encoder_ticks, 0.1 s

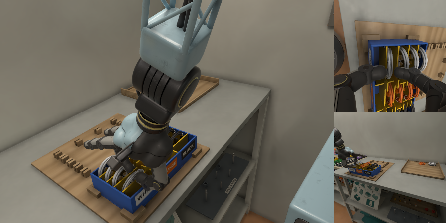R joints -76 31 -47 142 -62 -13 95, 490 240 945, 38 6 -92, 92 10 39, 13, tips 0 -19 158, 30 125 157, 0 17 160, -30 125 157. Torso joints 551. Base. Camera 136 476 1339, 62 -62 -49, -73 -68 -5
1181,2404,1517,3668,1340,1903,3131,13,0,-19,158,30,125,157,0,17,160,-30,125,157,551,0,0,2048

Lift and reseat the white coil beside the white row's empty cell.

1181,2404,1517,3668,1340,1903,3131,3,0,-14,158,30,125,157,0,12,160,-30,125,157,551,0,0,2048
